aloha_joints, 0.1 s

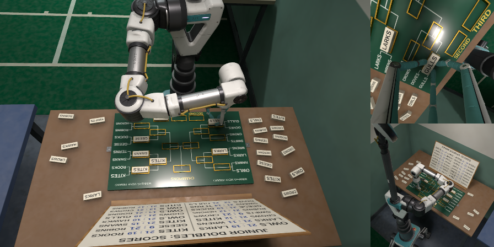R joints 85 20 -80 110 -99 99 98, 413 43 853, 1 0 -100, -98 18 -1, 24, tips 0 -22 199, 12 11 199, -13 11 198. Torso joints 271. Base. Camera 887 -285 1743, -47 18 -87, 23 97 8
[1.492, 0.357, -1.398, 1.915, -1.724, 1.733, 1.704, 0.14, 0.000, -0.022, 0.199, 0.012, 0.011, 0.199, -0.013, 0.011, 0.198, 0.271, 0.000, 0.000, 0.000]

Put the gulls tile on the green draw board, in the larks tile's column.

[1.484, 0.352, -1.403, 1.910, -1.737, 1.723, 1.703, 0.05, 0.000, -0.012, 0.197, 0.009, 0.005, 0.197, -0.009, 0.005, 0.197, 0.271, 0.000, 0.000, 0.000]
